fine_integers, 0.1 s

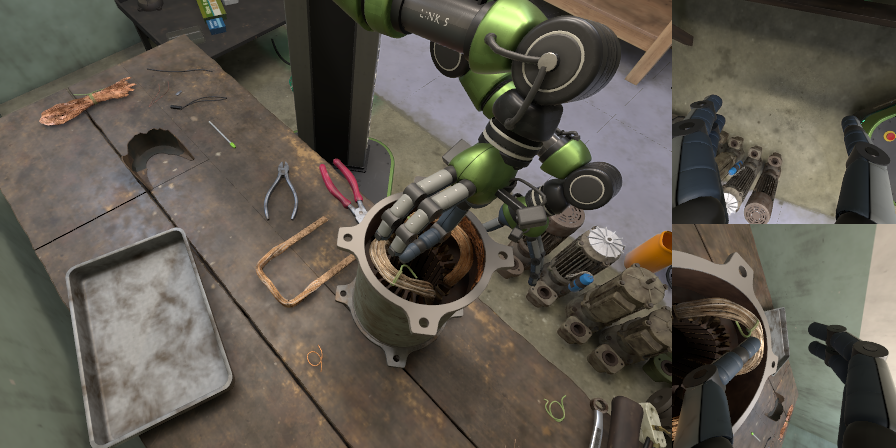R 638 206 1017, 65 -62 -43, 24 -37 90, 53, tips 0 -35 145, 12 34 146, -12 35 146. L 446 459 665, 37 -5 -93, -48 -86 -15, 126, tips 0 75 145, 12 -74 147, -12 -74 147. Camera 845 159 1403, -50 -7 -87, -17 99 1
63791,20563,101708,19355,7175,5681,5292,0,-3533,14538,1152,3449,14644,-1151,3488,14613,44593,45871,66502,-29249,8056,-5900,12610,0,7518,14543,1152,-7409,14653,-1151,-7409,14653

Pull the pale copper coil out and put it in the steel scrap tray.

63850,20592,98844,19280,7147,5724,4428,0,-3027,14536,1152,2959,14645,-1152,3050,14613,44600,45874,66495,-29248,8057,-5901,12610,0,7519,14542,1151,-7410,14652,-1151,-7410,14652
